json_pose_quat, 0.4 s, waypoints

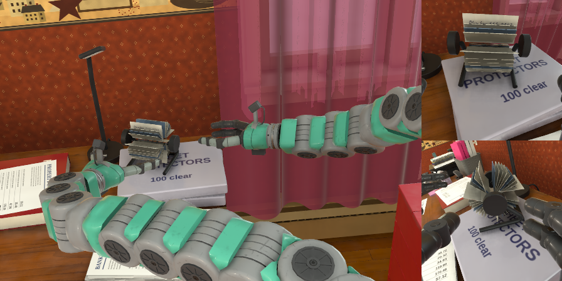R 916 -11 936, 75 65 -13, 61 -75 -24, 62, tips 0 -40 145, 12 39 147, -12 39 147. L 953 198 931, 63 -73 -27, -76 -65 0, 126, tips 0 75 145, 12 -74 147, -12 -74 147. Camera -168 539 1722, 75 -38 -55, -49 -87 -7
{"right": {"position": [0.916, -0.011, 0.936], "rotation": [0.302, -0.731, -0.176, -0.586], "gripper": 0.062, "thumb": [0.000, -0.040, 0.145], "index": [0.012, 0.039, 0.147], "middle": [-0.012, 0.039, 0.147]}, "left": {"position": [0.953, 0.198, 0.931], "rotation": [0.253, 0.723, -0.333, 0.550], "gripper": 0.126, "thumb": [0.000, 0.075, 0.145], "index": [0.012, -0.074, 0.147], "middle": [-0.012, -0.074, 0.147]}}

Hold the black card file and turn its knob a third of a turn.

{"right": {"position": [0.963, 0.032, 0.900], "rotation": [0.462, -0.721, -0.003, -0.517]}, "left": {"position": [0.990, 0.154, 0.867], "rotation": [0.221, 0.735, -0.362, 0.529]}}
